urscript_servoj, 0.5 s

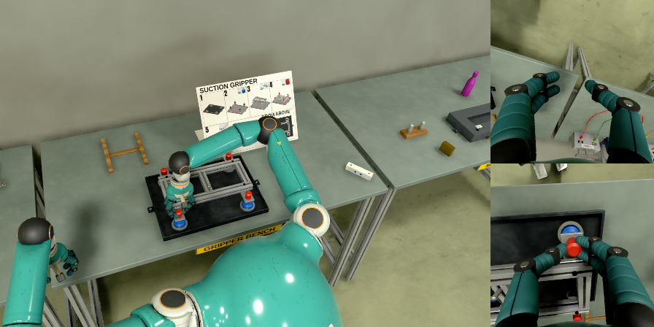R joints 132 48 -89 104 109 -75 8, 450 -1 84, 1 8 -100, 29 96 8, 10, tips 0 -15 144, 12 12 146, -12 12 145. L joints 101 119 -52 117 -65 96 119, 380 416 199, 14 0 -99, 0 100 0, 38, tips 0 28 145, 12 -27 147, -12 -27 147. Torso joints 388. Base. Camera -344 413 1242, 52 -46 -72, -61 -79 6
servoj([2.3092, 0.8329, -1.5603, 1.8173, 1.9070, -1.3174, 0.1458]) # right
rq_move(235) # right
set_thumb([0.000, -0.015, 0.144]) # right
set_index([0.012, 0.012, 0.146]) # right
set_middle([-0.012, 0.012, 0.145]) # right
servoj([1.7670, 2.0839, -0.9110, 2.0461, -1.1373, 1.6704, 2.0838]) # left
rq_move(178) # left
set_thumb([0.000, 0.028, 0.145]) # left
set_index([0.012, -0.027, 0.147]) # left
set_middle([-0.012, -0.027, 0.147]) # left
set_torso([0.388])
set_base([0.000, 0.000, 0.0000])

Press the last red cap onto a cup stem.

servoj([2.3056, 0.8235, -1.5938, 1.8180, 1.8984, -1.2866, 0.1441]) # right
rq_move(255) # right
set_thumb([0.000, 0.014, 0.128]) # right
set_index([0.012, -0.011, 0.134]) # right
set_middle([-0.012, -0.011, 0.135]) # right
servoj([1.7681, 2.0794, -0.9083, 2.0398, -1.1384, 1.6753, 2.0830]) # left
set_middle([-0.012, -0.027, 0.146]) # left
set_torso([0.387])
set_base([0.000, 0.000, 0.0001])
